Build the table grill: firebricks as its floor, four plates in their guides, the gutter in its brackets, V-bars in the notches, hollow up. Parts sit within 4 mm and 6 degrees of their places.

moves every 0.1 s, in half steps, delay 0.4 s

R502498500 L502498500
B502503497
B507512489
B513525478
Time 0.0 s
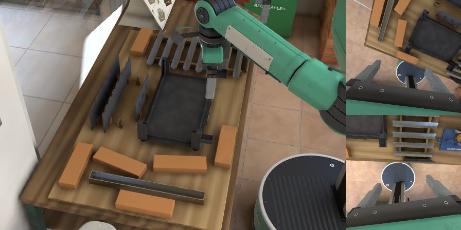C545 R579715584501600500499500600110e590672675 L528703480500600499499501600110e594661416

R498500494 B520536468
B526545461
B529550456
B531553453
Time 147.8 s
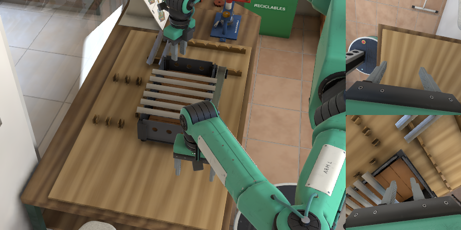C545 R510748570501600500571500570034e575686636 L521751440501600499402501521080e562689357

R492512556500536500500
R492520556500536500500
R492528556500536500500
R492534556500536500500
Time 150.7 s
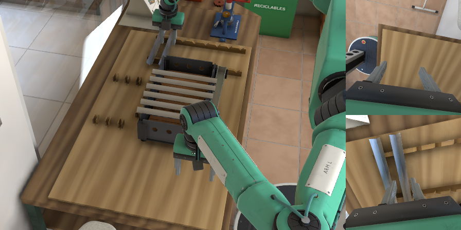C545 R502771613501600500598499479034e587696646 L521751440501600499402501521080e562689357

hold
R504498499500500500466
hold
R502498501
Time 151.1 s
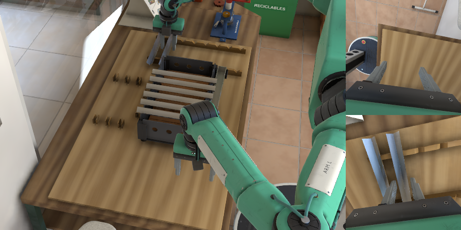C545 R502776614501600500598499479034e586698646 L521751440501600499402501521080e562689357

hold
R502494499
R504474499
R503448497500498500500
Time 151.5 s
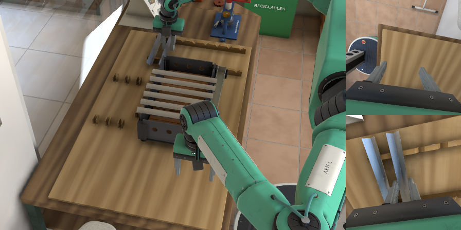C545 R502776614501600500598499479023e586698646 L521751440501600499402501521080e562689357

R504424493501492502500
R507408486501488502500
R508408483500486500500
R508418483499486498500
R509446481500486500500
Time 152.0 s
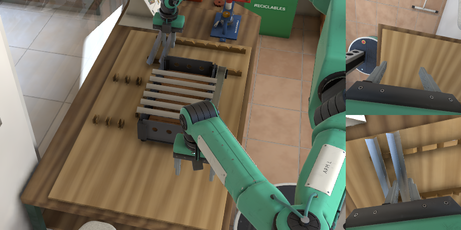C545 R503766613500600501598500481023e588694647 L521751440501600499402501521080e562689357

R508468477500484500500
R510484468500476500500e492486492
R511490458500468500500
R515494455500464500500
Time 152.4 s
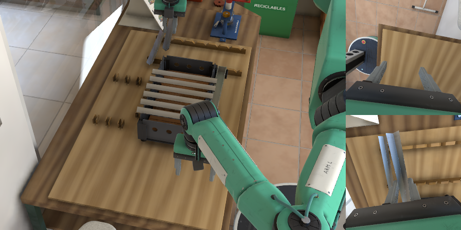C545 R504751610500600501600500490023e589688647 L521751440501600499402501521080e562689357

R514496453498464501500
R514498453498464501500
R514498453500464500500
R514496453500464500500
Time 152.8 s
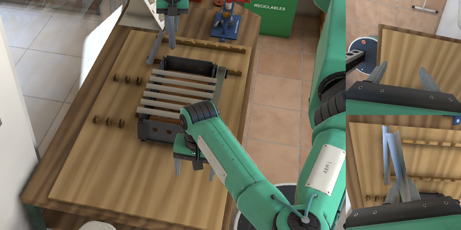C545 R506748601500600501599500514023e587685646 L521751440501600499402501521080e562689357

R515496455499464498500
R515496455499464498500
R514496453500464500500
R514496453500464500500
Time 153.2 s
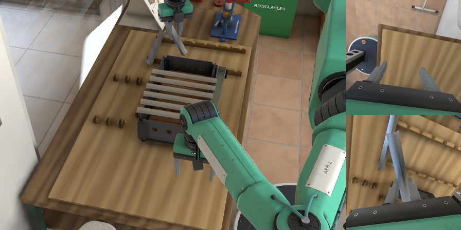C545 R508748592500600500593500537023e585686644 L521751440501600499402501521080e562689357

R514496453500464500500
R515496455500464500500
R515496455500466500500e481496482
R514496453498464501500e480494480
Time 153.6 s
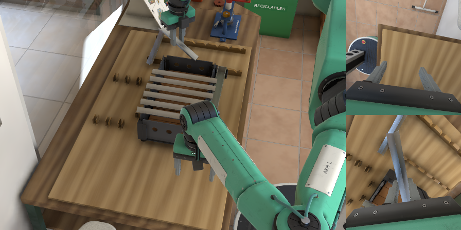C545 R511747581500600500579499561023e581686641 L521751440501600499402501521080e562689357

R514496453498464501500
R517498454500464500500
R515498455500466500500
R514500459500468500500
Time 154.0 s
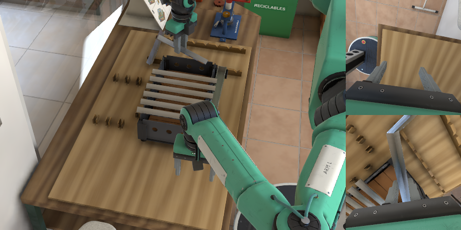C545 R514747570500600500557500582023e577685637 L521751440501600499402501521080e562689357

R513500463500472500500
R509506473500478500500
R507512481500484500500
R506510492
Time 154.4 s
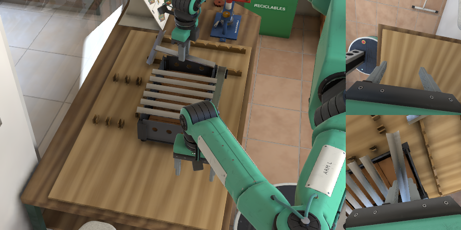C545 R516747561500600500537500593023e573685633 L521751440501600499402501521080e562689357

R503502497498498501500
hold
R502498501
hold
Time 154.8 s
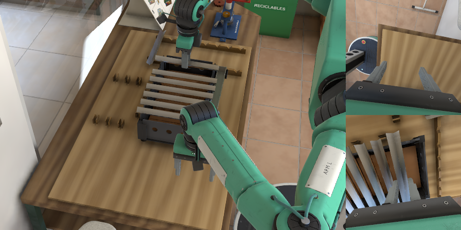C545 R518749555501600501522499598023e571686631 L521751440501600499402501521080e562689357

hold
hold
R503498503
hold
hold
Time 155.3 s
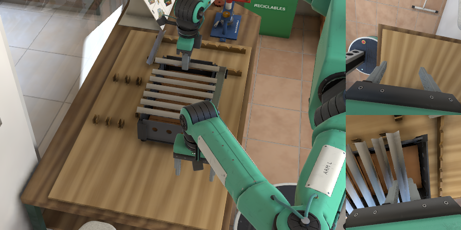C545 R518750555500600500522500598023e571687631 L521751440501600499402501521080e562689357

hold
R502508499502498501500
R502520499
R502524501
R503522503
R503512503
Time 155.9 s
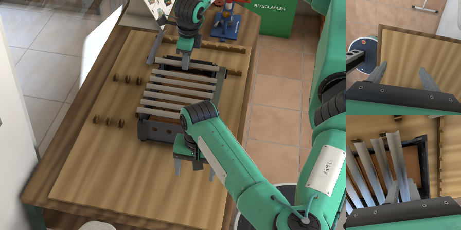C545 R518750555500600500522500598023e570687631 L521751440501600499402501521080e562689357

R502504501500500500510
R502502501500500500506
hold
hold
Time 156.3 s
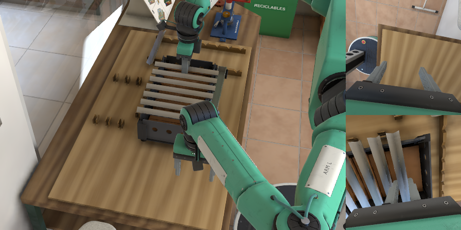C545 R518755555500600501521499598023e570689631 L521751440501600499402501521080e562689357

hold
hold
R503474503500502500500
R500454506500504500507
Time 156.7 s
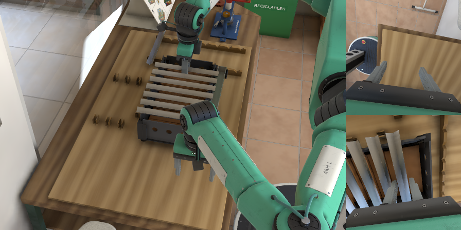C545 R517755555500600501521499598029e570690631 L521751440501600499402501521080e562689357

R495458518500514500500
R487474530500524500500
R484488542500530500500e514492515
R480496549498534501500e514494515
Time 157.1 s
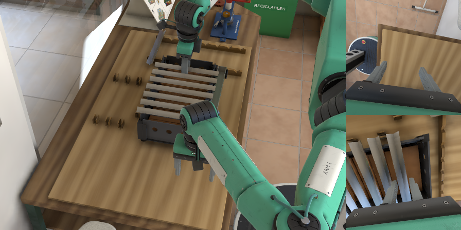C545 R517751556500600501522499597036e571687631 L521751440501600499402501521080e562689357

R480500549498536501500
R480500549500538500500
R481500551500538500500
R481502551501536502500
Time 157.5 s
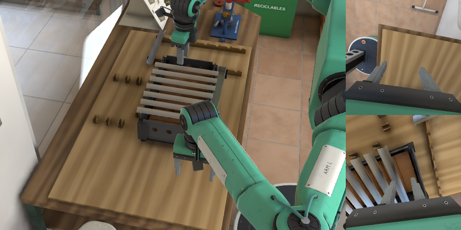C545 R513748564500600500543499590036e574685634 L521751440501600499402501521080e562689357

R481504553501536502500
R482504550500536500500
R482504548500536500500
R483508546500534500500
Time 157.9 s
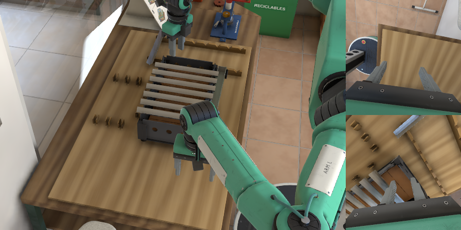C545 R508748574500600500566500575036e577686637 L521751440501600499402501521080e562689357

R484518548501534502500
R482526548501534502500
R482528548500534500500
R481530551500536500500
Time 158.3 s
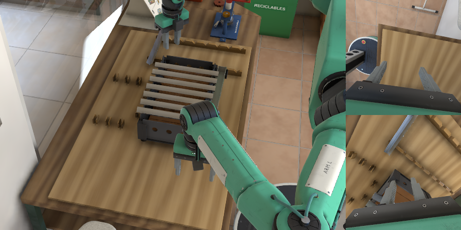C545 R504750586501600500586499552036e579687639 L521751440501600499402501521080e562689357

R481532553500538500500
R483532552500536500500
R482530550501536502500e498510499
R481530551501538502500
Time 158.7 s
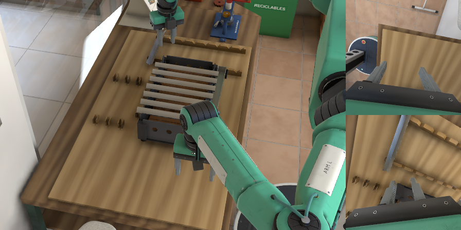C545 R499757597501600500596499527036e580690641 L521751440501600499402501521080e562689357

R481528551501538502500
R482528548500534500500
R486524541502528499500
R490518532502522501500
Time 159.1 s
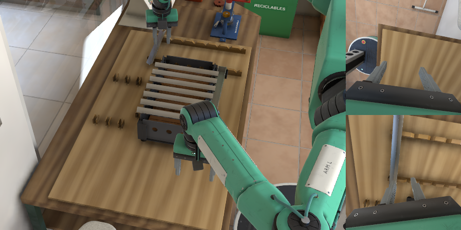C545 R494764608500600500600500499036e580693641 L521751440501600499402501521080e562689357

R496508516501512502500
hold
hold
R502498501500500500500
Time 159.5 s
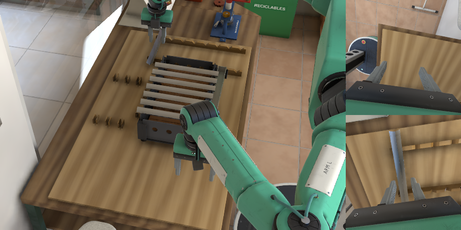C545 R491769616501600501598500479036e579696640 L521751440501600499402501521080e562689357

hold
R502502499
R502514501
R503526503
R503530503
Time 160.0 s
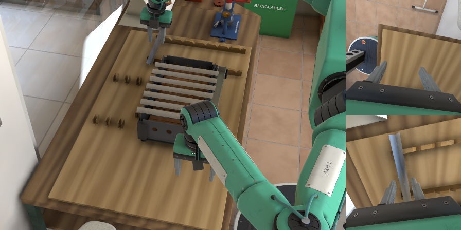C545 R491769616501600500598500479036e579697640 L521751440501600499402501521080e562689357

R502526501
R502516501
hold
hold
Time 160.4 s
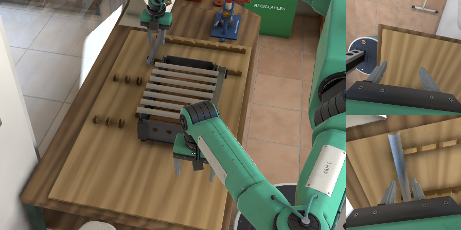C545 R491773616501600500598500479036e579699640 L521751440501600499402501521080e562689357

R502496499500500500464
hold
hold
hold
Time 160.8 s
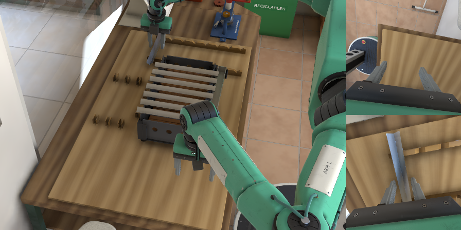C545 R491776616501600500598500479036e579700640 L521751440501600499402501521080e562689357

R502494501
R504472499500498500500
R507444494500494500500
R512418484500486500500
R518406476500480500500
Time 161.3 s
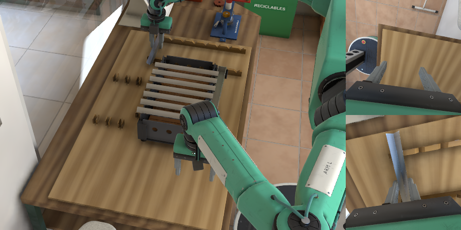C545 R491776616501600500598499479023e579700640 L521751440501600499402501521080e562689357

R521406471500476500500
R523416469500472500500
R520442468500470500500e506468500
R520468468500470500500
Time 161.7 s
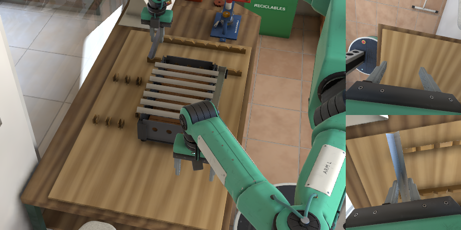C545 R492763614501600501599499486023e581693642 L521751440501600499402501521080e562689357

R523486463500468500500
R526492458498464501500
R527496455499462498500
R528496457499462498500
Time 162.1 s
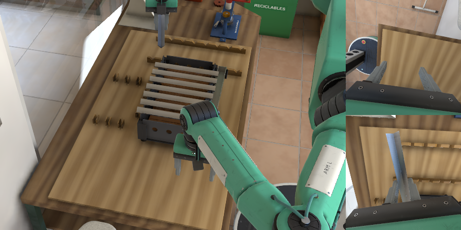C545 R497748606500600501599500510023e583686642 L521751440501600499402501521080e562689357

R525496456500462500500
R525496456500462500500
R525496456500462500500
R525496456498462501500
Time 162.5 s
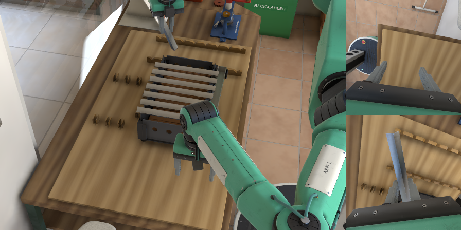C545 R502747597500600501593499538023e583686643 L521751440501600499402501521080e562689357

R527496455498462501500
R527496455500462500500
R525496456500462500500
R525496456499460498500e489496490
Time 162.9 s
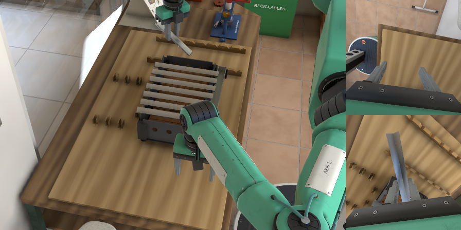C545 R507747588500600501580499560023e582686642 L521751440501600499402501521080e562689357

R528496457499462498500e486494487
R526496458500462500500e486496487
R526500458500464500500
R525504460500466500500
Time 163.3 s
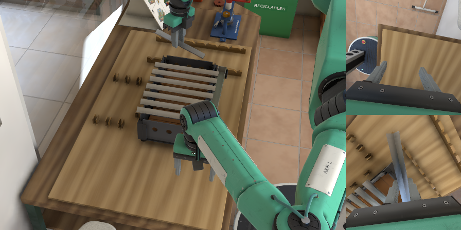C545 R513746577500600500556500583023e580686640 L521751440501600499402501521080e562689357

R520514468500472500500
R516520475500478500500
R511514487498488501500
hold
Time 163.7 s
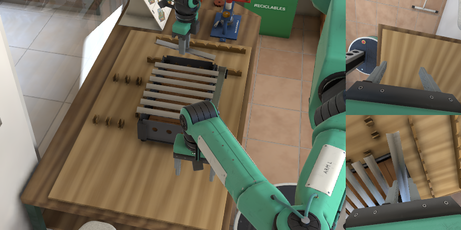C545 R517746569500600501535499594023e578685638 L521751440501600499402501521080e562689357

R503498503500500500500
R502496501
R502498501
R501508502
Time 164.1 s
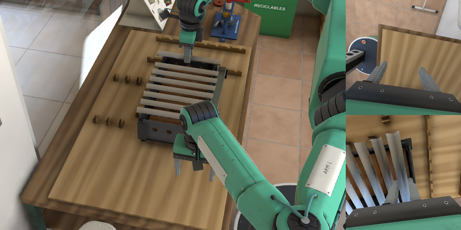C545 R520750564500600500522500598023e577687637 L521751440501600499402501521080e562689357

R501520502500498500500
R501524502
R502520501
hold
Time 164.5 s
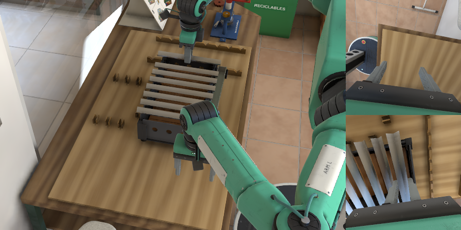C545 R520751564500600500522499598023e577687637 L521751440501600499402501521080e562689357

R504502501502500499510
R502500501500500500506
R502500501500500500500
hold
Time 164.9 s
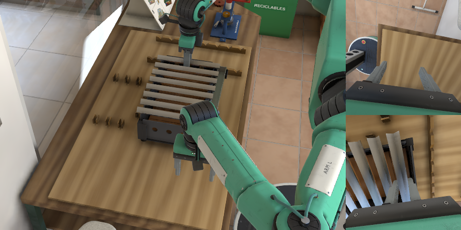C545 R519755564500600500521499598023e576690637 L521751440501600499402501521080e562689357

hold
hold
R504474507
R507454517500500500540
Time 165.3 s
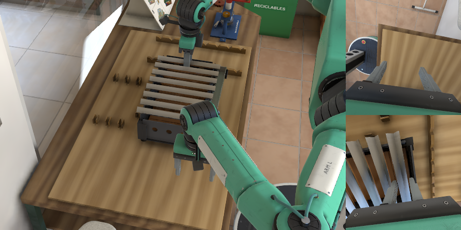C545 R519755564501600501521499598029e576690637 L521751440501600499402501521080e562689357

R512458544498500501540
R518476576498500501540e551492542
R522494598500502500521e566500553
R525504607500502500500e569504550
